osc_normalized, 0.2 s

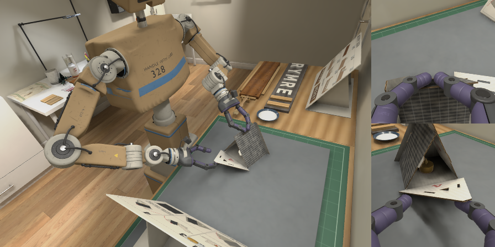R 397 -202 916, 61 68 -42, 74 -67 0, 54, tips 0 -35 146, 0 35 147. L 484 -72 989, 74 -36 -57, -44 -90 1, 2, tips 0 9 146, 0 -10 147. Base. Camera 677 -685 1529, -49 62 -61, 84 52 -14

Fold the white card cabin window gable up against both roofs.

[0.051, 0.119, 0.110, -0.034, 0.025, -0.009, 0.14, 0.000, 0.000, 0.000, 0.000, 0.000, 0.000, 0.000, 0.000, 0.000, 0.000, 0.000, 0.000, 0.94, 0.000, 0.000, 0.000, 0.000, 0.000, 0.000, 0.000, 0.000, 0.000]
